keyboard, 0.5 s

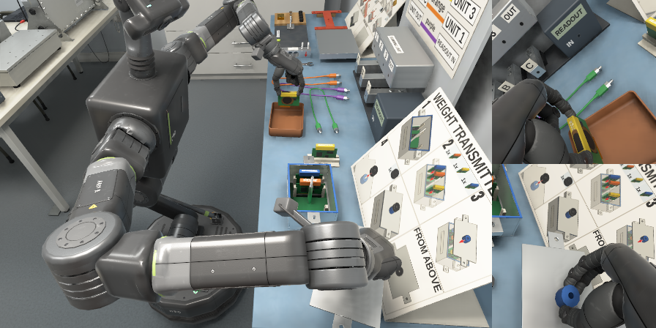R 156 529 253, 1 100 0, 80 -1 60, 20, tips 14 29 125, 24 64 125, 6 63 125, -11 43 56, -22 41 51. L 104 557 869, 0 100 0, -99 0 14, 29, tips 15 -17 124, 14 -77 125, 6 -45 63, -10 -43 56, -22 -42 51. Base. Camera 669, -4 71 70, 100 6 0

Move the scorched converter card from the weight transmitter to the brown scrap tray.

R> x15 L> f4 w15 x15
